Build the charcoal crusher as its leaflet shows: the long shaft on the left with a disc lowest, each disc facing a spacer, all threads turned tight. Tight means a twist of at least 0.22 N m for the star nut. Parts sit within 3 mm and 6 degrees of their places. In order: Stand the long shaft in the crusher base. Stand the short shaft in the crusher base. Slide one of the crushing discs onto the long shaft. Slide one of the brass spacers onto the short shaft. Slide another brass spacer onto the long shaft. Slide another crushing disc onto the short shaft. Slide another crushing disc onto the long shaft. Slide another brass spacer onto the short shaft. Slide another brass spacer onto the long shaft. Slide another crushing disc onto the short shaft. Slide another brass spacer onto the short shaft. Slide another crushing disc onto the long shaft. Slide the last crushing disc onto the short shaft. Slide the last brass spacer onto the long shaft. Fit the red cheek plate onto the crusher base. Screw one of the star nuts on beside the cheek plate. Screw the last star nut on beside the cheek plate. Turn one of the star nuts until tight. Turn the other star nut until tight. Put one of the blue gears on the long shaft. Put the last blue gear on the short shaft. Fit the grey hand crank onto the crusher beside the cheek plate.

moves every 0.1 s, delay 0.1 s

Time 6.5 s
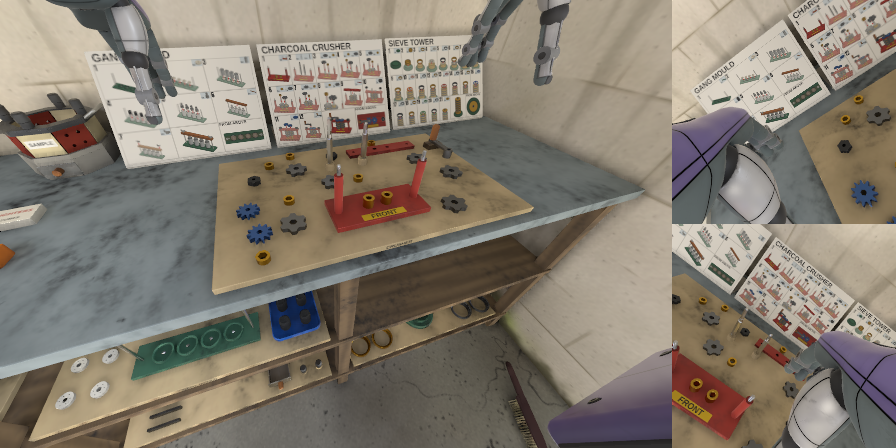C544 R553515341500600500465500594096t515488623i521606624m504606625r487607622e610493267 L441525336500600500535500406096t515512623i521394624m504394625r487393622e407510261 E479543

hold
R500497500 L500496500e503505505
R500489499e500491499 L500488499e507510510
R500481499e500484499 L501481499e511509513
R500477500e499479499 L500478500e513505513
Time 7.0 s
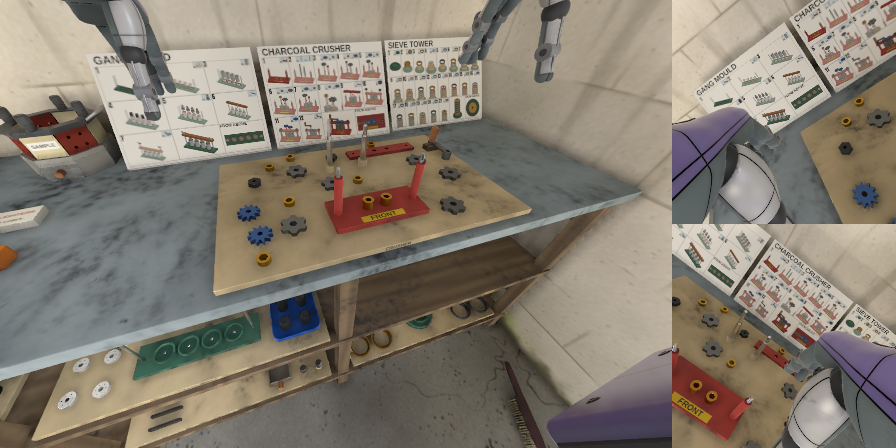C544 R553514341500600500465500594096t515488623i521606624m504606625r487607622e610494267 L441523337500600500535500406096t515512623i521394624m504394625r487393622e408514264 E479543

R500479500e499478498 L500480501e514503511
R500487501e501483499 L500488501e513505509
L500496501e513511509
L500501501
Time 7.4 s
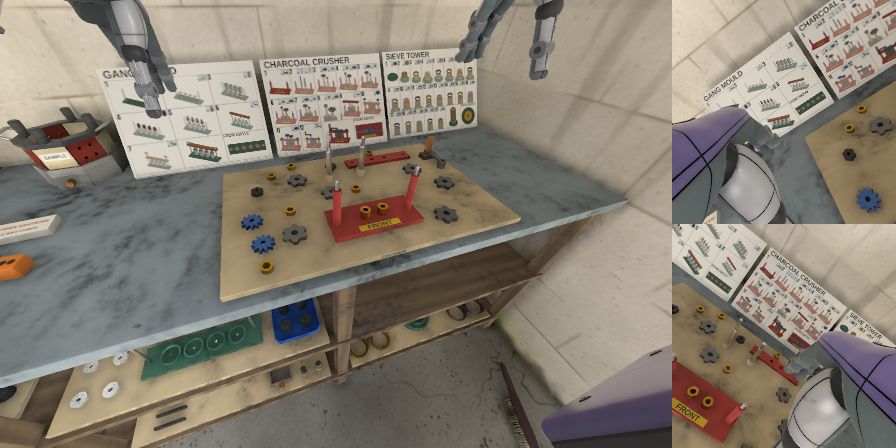C544 R553515343500600500465500594096t515488623i521606624m504606625r487607622e609493269 L441524339500600500535500406096t515512623i521394624m504394625r487393622e413524270 E479543

hold
hold
L500499499
R500500500
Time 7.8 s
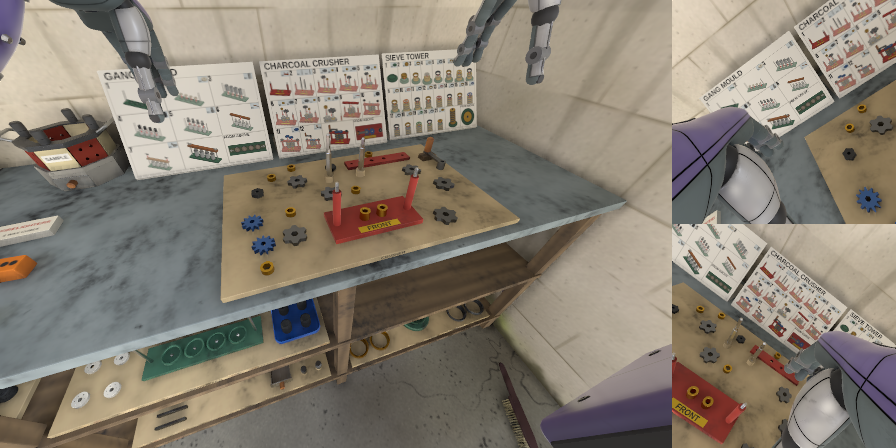C544 R553516344500600500465500594096t515488623i521606624m504606625r487607622e609493269 L441525339500600500535500406096t515512623i521394624m504394625r487393622e415527272 E479543

B501497500
B504493499
B507488498
B510483498
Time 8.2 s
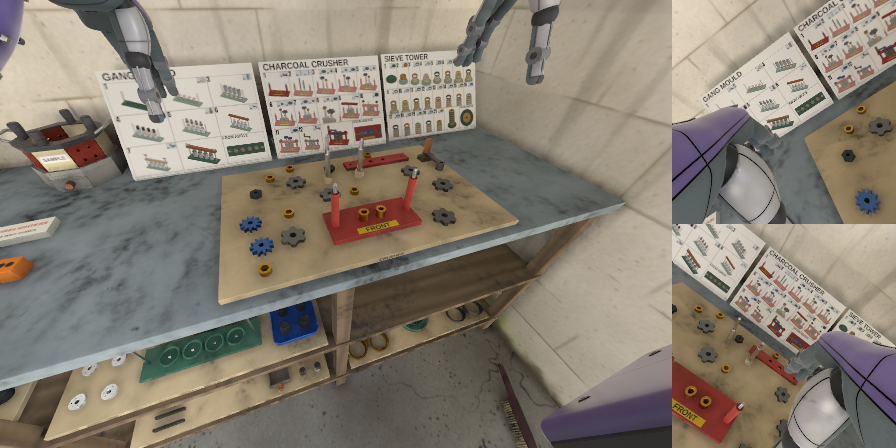C544 R553516344500600500465500594096t515488623i521606624m504606625r487607622e609493269 L441525339500600500535500406096t515512623i521394624m504394625r487393622e415527271 E479543

B512479498
B514475497
B516471496
B518468496
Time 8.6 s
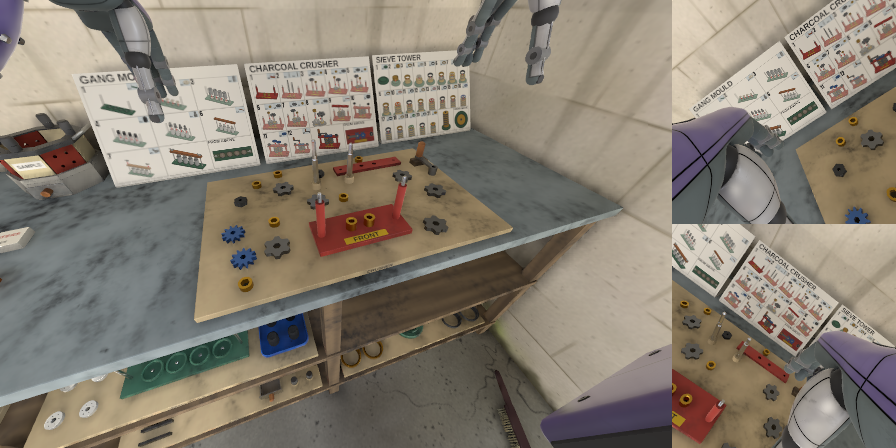C544 R553516344500600500465500594096t515488623i521606624m504606625r487607622e608493268 L441525339500600500535500406096t515512623i521394624m504394625r487393622e414527270 E479543

B519466496
B519465496
B519465496
B520463496
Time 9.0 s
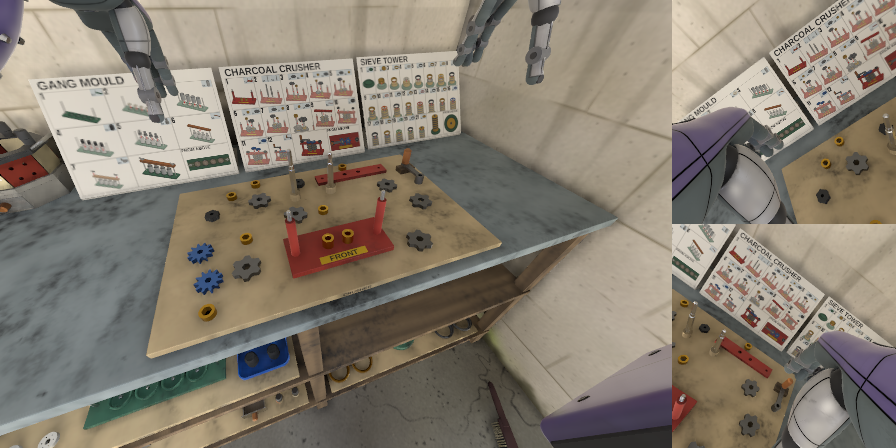C544 R553516344500600500465500594096t515488623i521606624m504606625r487607622e608493267 L441525339500600500535500406096t515512623i521394624m504394625r487393622e413527270 E479543

B521463495
B520465495
B518467496
B517469497
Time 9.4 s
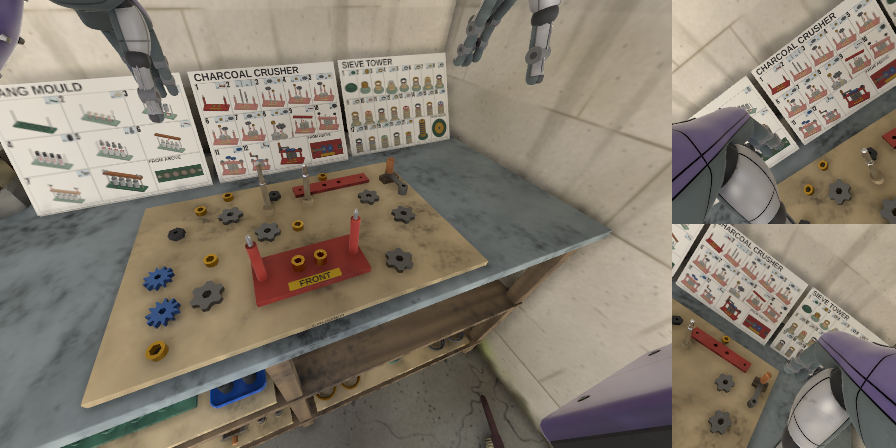C544 R553516344500600500465500594096t515488623i521606624m504606625r487607622e607493267 L441525339500600500535500406096t515512623i521394624m504394625r487393622e413527269 E479543

B516472497
B514476497
B512479497
B509483498
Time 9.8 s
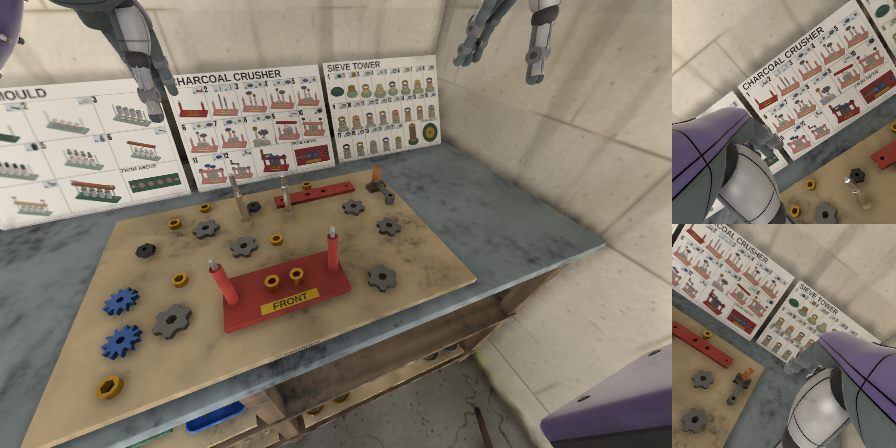C544 R553516344500600500465500594096t515488623i521606624m504606625r487607622e608493268 L440525339500600500535500406096t515512623i521394624m504394625r487393622e414527270 E479543

B506488499
B504493499
hold
hold
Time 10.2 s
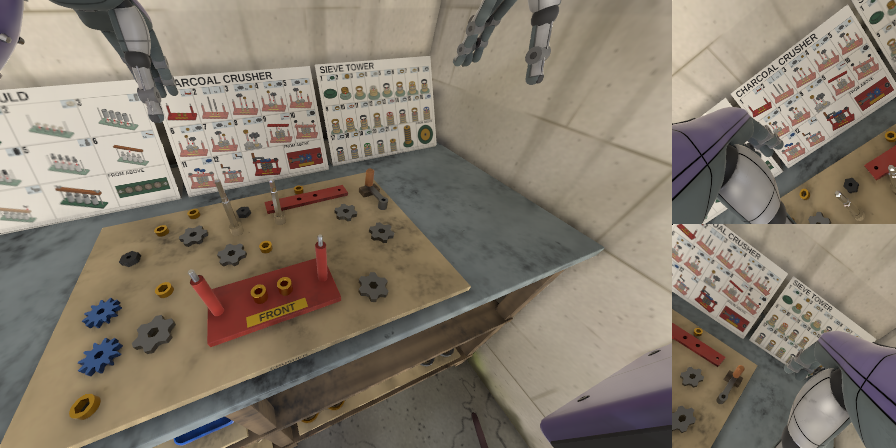C544 R553516344500600500465500594096t515488623i521606624m504606625r487607622e609493269 L440525339500600500535500406096t515512623i521394624m504394625r487393622e415527271 E479543

hold
hold
hold
hold
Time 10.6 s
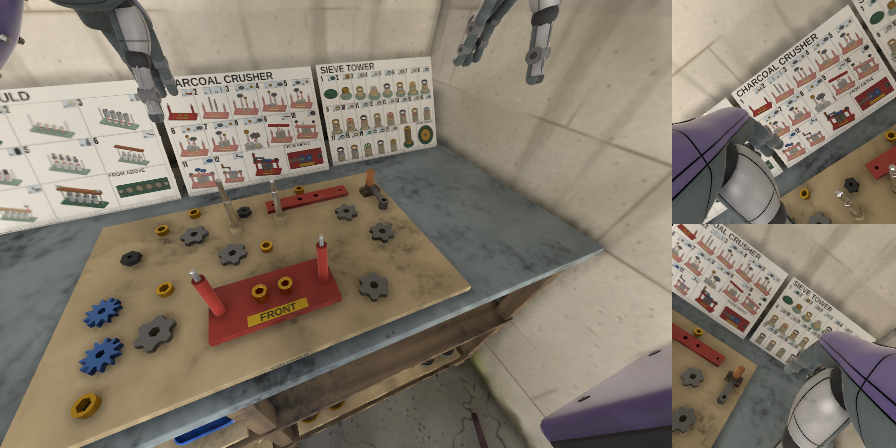C544 R553516344500600500465500594096t515488623i521606624m504606625r487607622e609493269 L441525339500600500535500406096t515512623i521394624m504394625r487393622e415527272 E479543

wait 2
E512501
E537503
E564505
E577507
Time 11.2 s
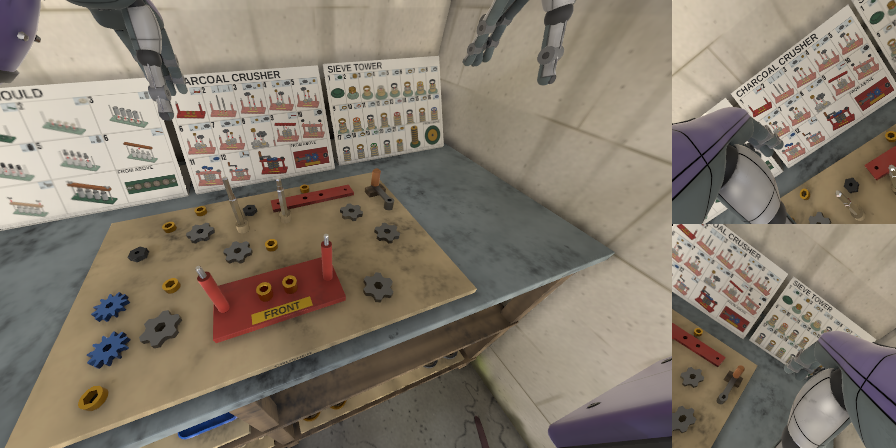C544 R558516341500600500470500595096t515488623i521606624m504606625r487607622e611493263 L446525342500600500530500405096t515512623i521394624m504394625r487393622e417527276 E482543

E567506
E542504
hold
hold
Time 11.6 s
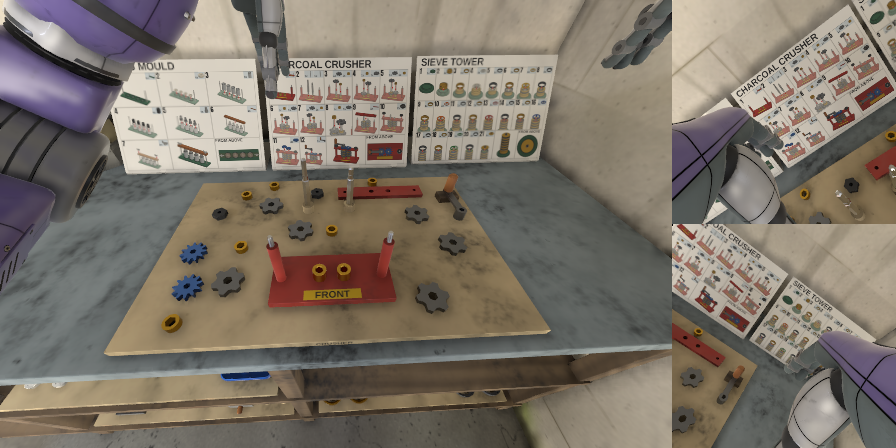C546 R588515320500600500498500600096t515488623i521606624m504606625r487607622e616492231 L480524352500600500502500400096t515512623i521394624m504394625r487393622e434526298 E499545

hold
hold
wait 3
Li499500500m500513500r500505501
Li497500500m500539491r500528499
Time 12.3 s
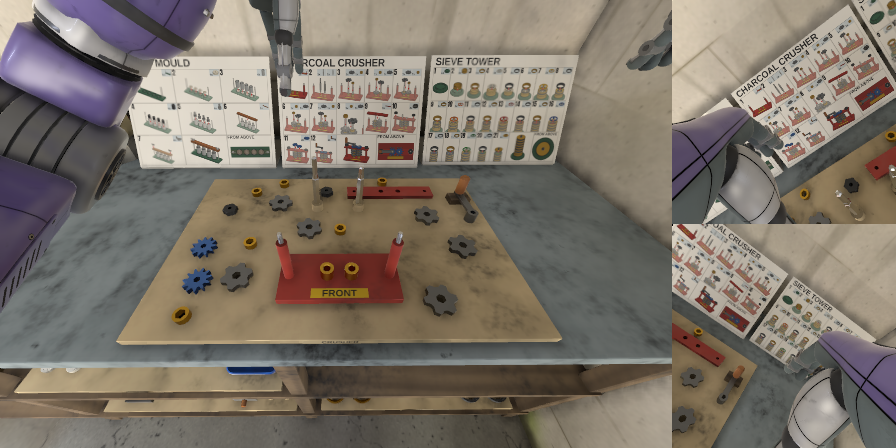C546 R590515318500600500500500600096t515488623i521606624m504606625r487607622e616492228 L483524353500600500500500400096t515512623i521394624m504394625r487393622e435526299 E500545

Li495500500m501556468r501560477
Li495500500m502546454r502558452
Lm502523460r505533448
hold
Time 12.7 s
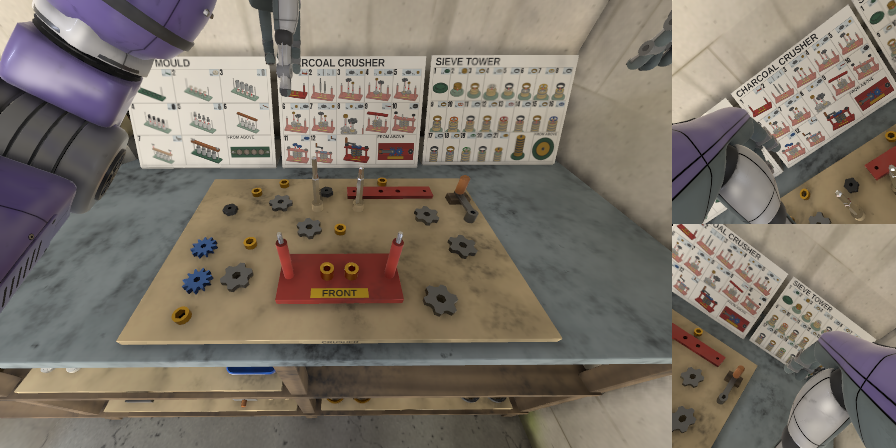C546 R590515318500600500500500600096t515488623i521606624m504606625r487607622e616492228 L483524353500600500500500400072t515512623i516395624m505454587r490458587e435526299 E500545

hold
Lm500500498r500500497
hold
Rm500498500
Ri498500500m500481499r500489501
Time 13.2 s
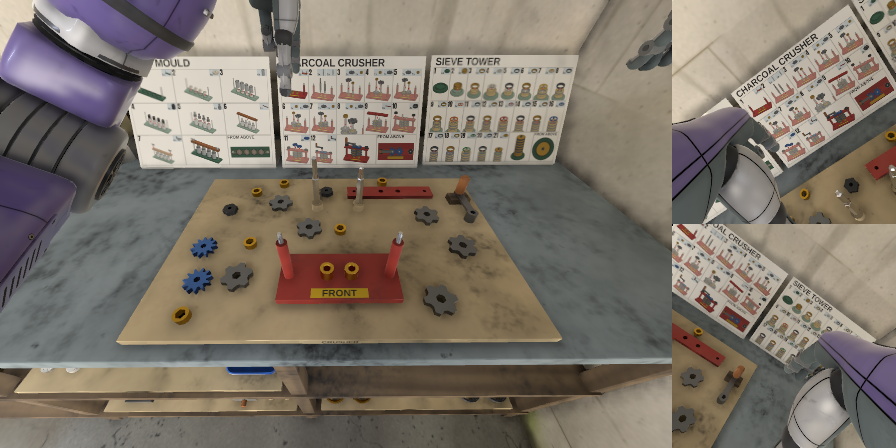C546 R590515318500600500500500600096t515488623i521606624m504606625r487607622e616492228 L483524353500600500500500400071t515512623i515395624m506457574r490460566e435526299 E500545

Ri496500500m500456485r500458494
Ri495500500m502445462r502437467
Rm502459456r503449447
Ri498500500m502482469r502478457
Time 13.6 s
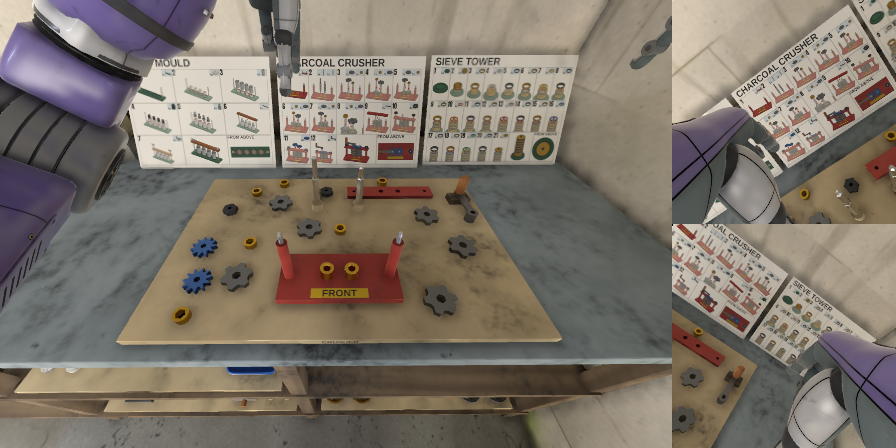C546 R590515318500600500500500600076t515488623i517605624m505553599r488550603e616492228 L483524353500600500500500400071t515512623i515395624m506457574r490460566e435526299 E500545

Rr501496479
Rm500499494r500499493
Rm500500495r500500495
hold
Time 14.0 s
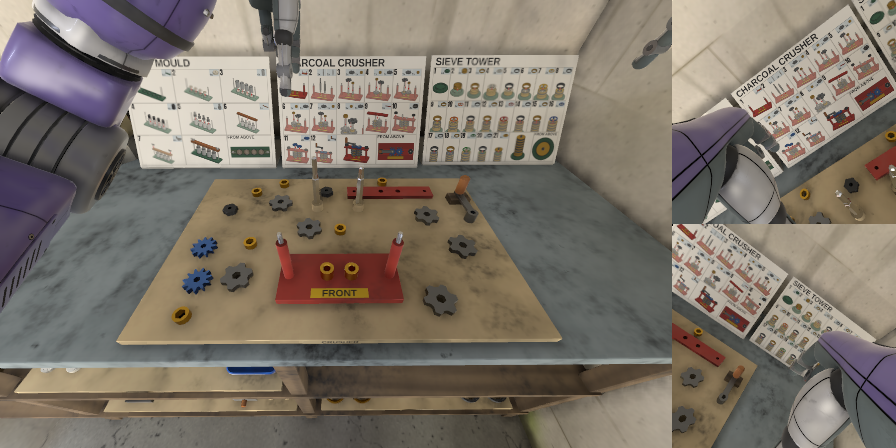C546 R590515318500600500500500600072t515488623i516605624m506543577r490539569e616492228 L483524353500600500500500400071t515512623i515395624m506457574r490460566e435526299 E500545

hold
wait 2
R503501500500501501500
R509503500501502503500
R517505499501503505500
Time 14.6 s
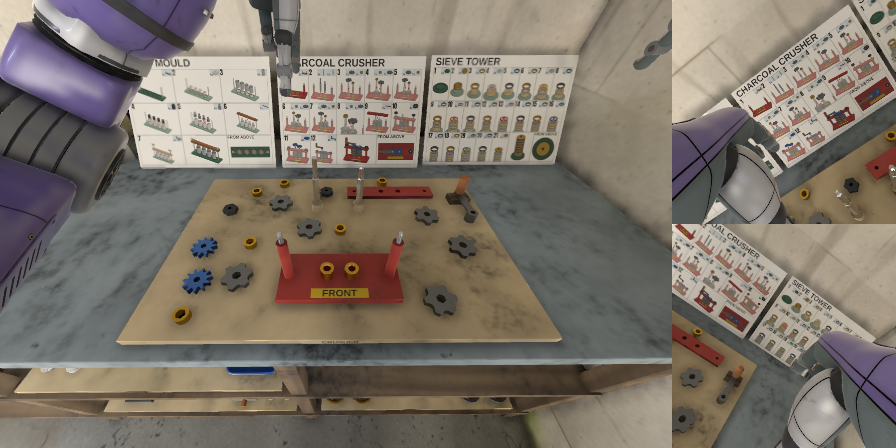C546 R591515318499600500501500600072t515488623i515605624m506544574r490540566e616493228 L483524353500600500500500400071t515512623i515395624m506457574r490460566e436526299 E500545

R523509499502505507500e509518493
R528513500502506509500e511524491
R530519501502507511500e513533493
R529526503502506513500e513540497
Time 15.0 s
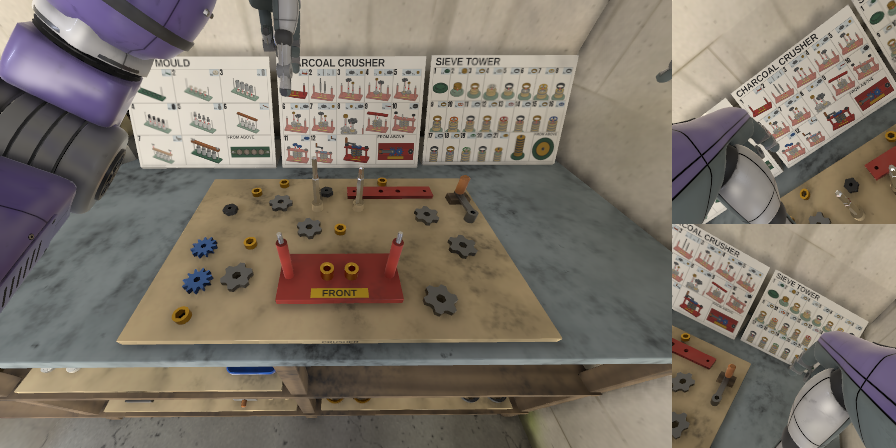C546 R601520318487599504509497600072t515488623i515605624m506544574r490540566e620501225 L483524353500600500500500400071t515512623i515395624m506457574r490460566e435526299 E500545

R525534507501505514500e511543501
R517540512501503515500e509548508
R506545518500501516500e505551516
R492546525499498515500e500550525
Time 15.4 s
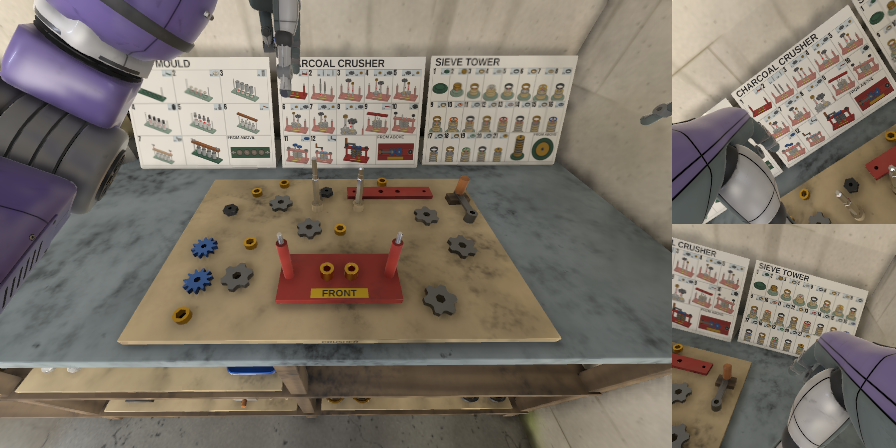C546 R609536322465593508516498599072t515488623i515605624m506544574r490540566e625521226 L483525353500600500500500400071t515512623i515395624m506457574r490460566e435527299 E500545

R477548532498496514500e494549533
R460541538499493512500e488543543
R445536541499490509500e482536549
R434527541499487506500e477526551
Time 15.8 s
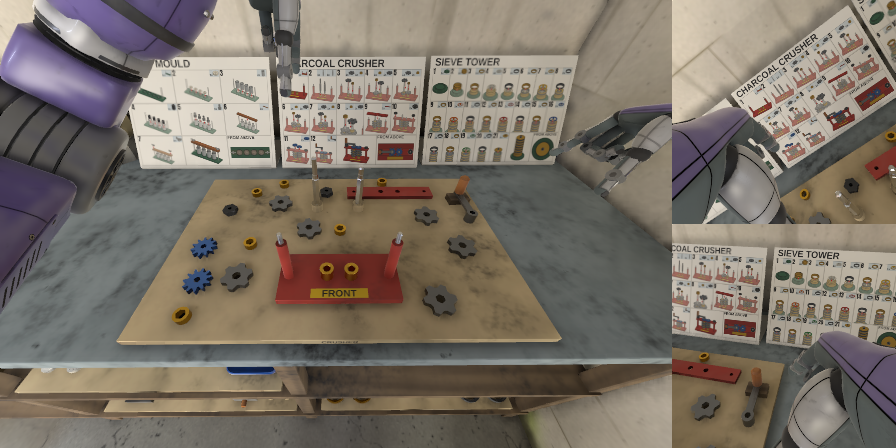C546 R596554336447585501507503600072t515488623i515606624m506544574r490540566e623542241 L483524353500600500500500400071t515512623i515395624m506457574r490460566e435526299 E500545

R422519540500485504500e472516555
R419509535501484500500e469506552
R418502529502484497500e466498551
R420496523503485495500e464493546
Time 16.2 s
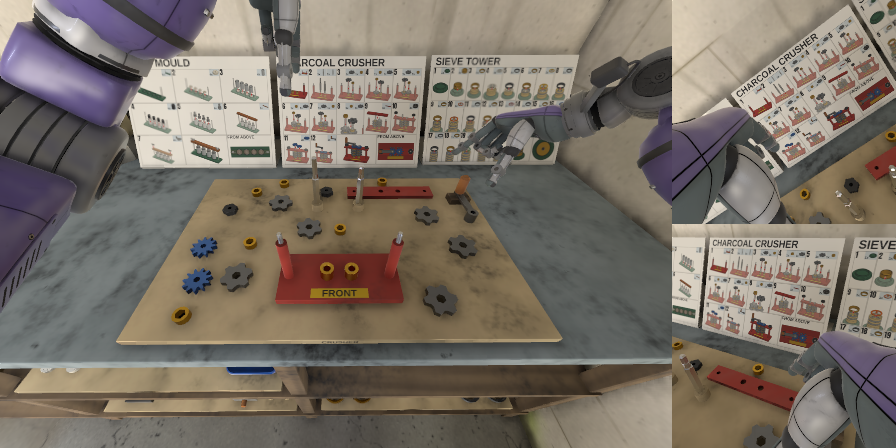C546 R562561352445583488483504599072t515488623i515606624m506544574r490540566e611549264 L483524353500600500500500400071t515512623i515395624m506457574r490460566e435526299 E500545

R423493517504485493500e464487541
R432491511505487492500e467483534
R443491507505489491500e470482527
R452491504505491492500e473482522
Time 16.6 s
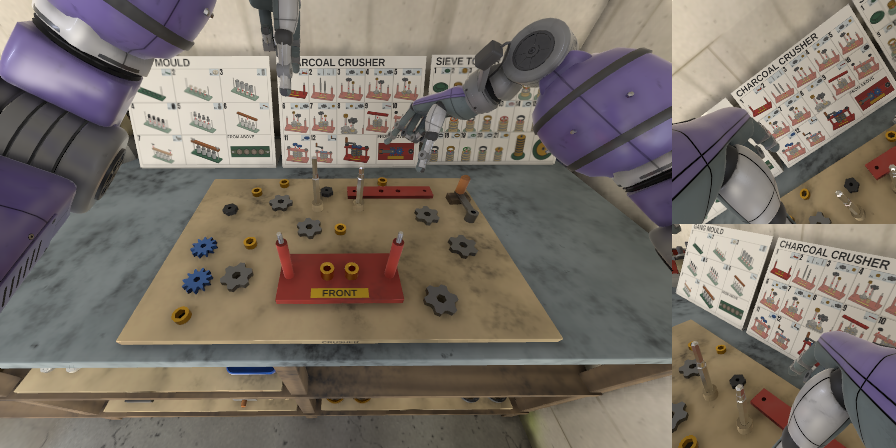C546 R530558359458589482463501593072t515488623i515606624m506544574r490540566e595544283 L483524353500600500500500400071t515512623i515395624m506457574r490460566e436526299 E500545

R462492502504493493500e478484516
R474494500503495495500e484488511
R484496500503496497500
R494499500
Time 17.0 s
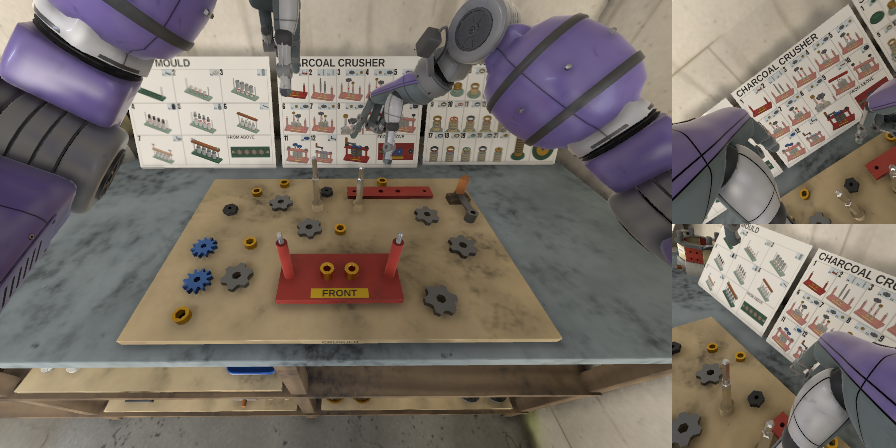C546 R516555360469594483453501588072t515488623i515606624m506544574r490540566e585537291 L483524353500600500500500400071t515512623i515395624m506457574r490460566e436526299 E500545

R498500500500500499500
hold
hold
hold
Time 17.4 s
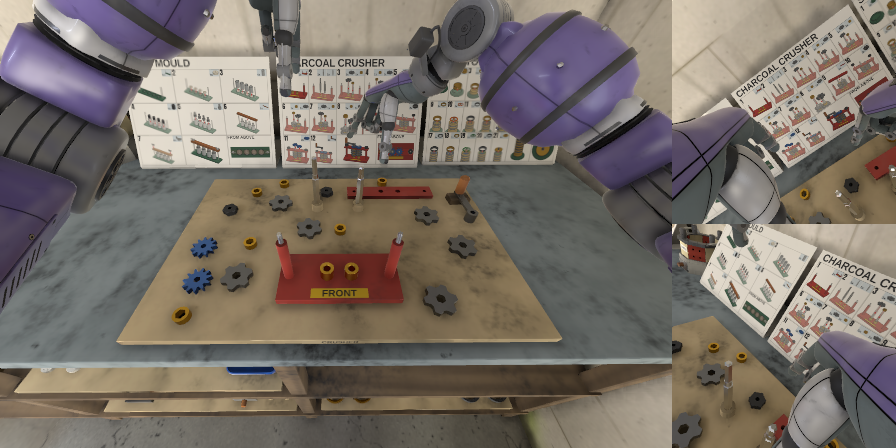C546 R515555360471594483453501588072t515488623i515606624m506544574r490540566e584536291 L483524353500600500500500400071t515512623i515395624m506457574r490460566e436526299 E500545

hold
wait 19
Rt500503501i500497501 L504506505500506496500t500497501i500509502e494503499
R500501500t500509502i500492502 L507513511499512492500t500491502i500514502e490509498
Rt500511501i500489501 L508525515498517488500t500489501i500516501e488522497
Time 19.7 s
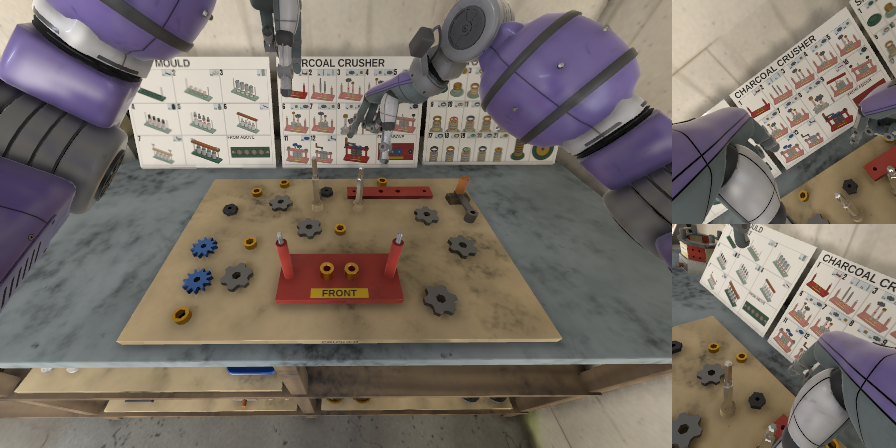C546 R515555360470594483453501588071t515488623i515605624m506544574r490540566e584536291 L484525354502600500496500400070t515512623i515397624m506457574r490460566e434527299 E500545

Rt500511500i500488500 L509536516497521486500t500489500i500512500e489533496
Rt500510500i500489500 L507541514496522485500t500490500i500511500e491536495
Rt500511500i500488500 L504541510496521486500t500489500i500512500e493534494
Rt500513500i500487500 L501533505496517488500t500488500i500512500e495525495
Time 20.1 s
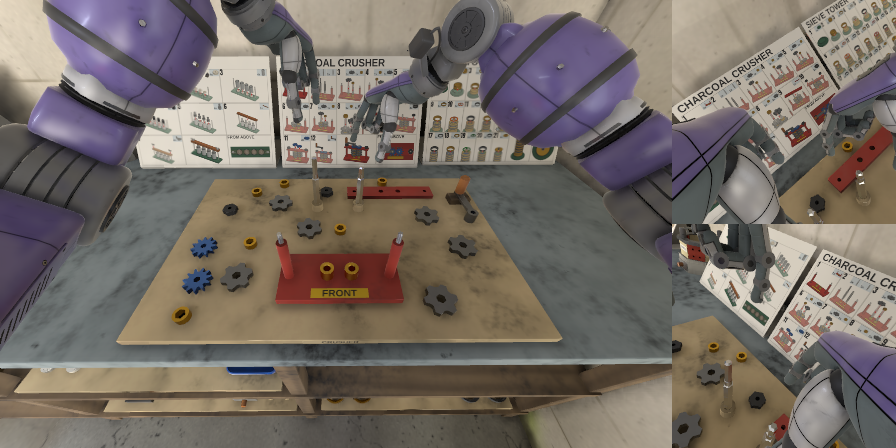C546 R515555360470594483453501588050t515502624i516590625m506544574r490540566e584536291 L488539359520598492467499405047t515498624i515415625m506457574r490460566e430538298 E500545

Rt500511500i500488500 L500523502497512492500t500489500i500512500
Rt500510500i500488500 L500513501498506496500t500490500i500511500
Rt500509500i500488500 Lt500491500i500506500
Rt500509500i500495500 L501500500500500500500t500491500i500504500
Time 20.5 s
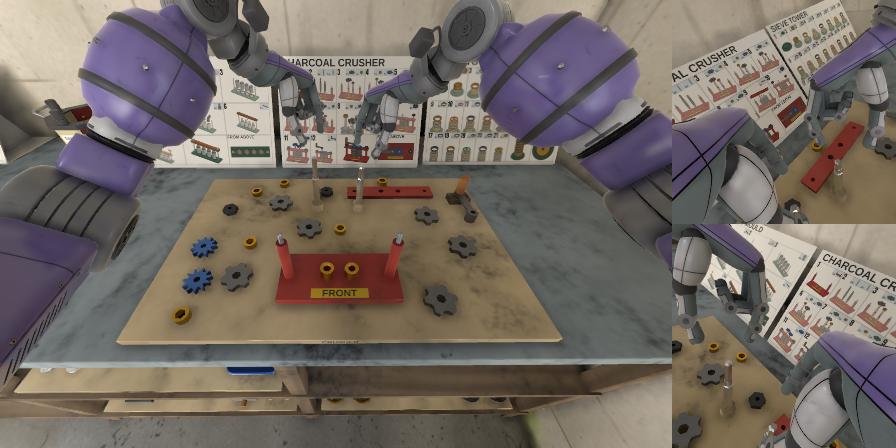C546 R515555360470594483453501588028t515516625i516575626m506543574r490540566e584536291 L489549361530594483450500413026t515485625i515430626m506457574r490460566e429546296 E500545

Rt500506500i500498500 Lt500501500i500503500
Rt500503499i500494499r500500499 Lt500497499i500507498m500500499r500500499
Rt500501500i500498500r501500500 Lt500498500i500500499m500500501
Rt500501500r501500500 Lt500495500i500498500m500500501
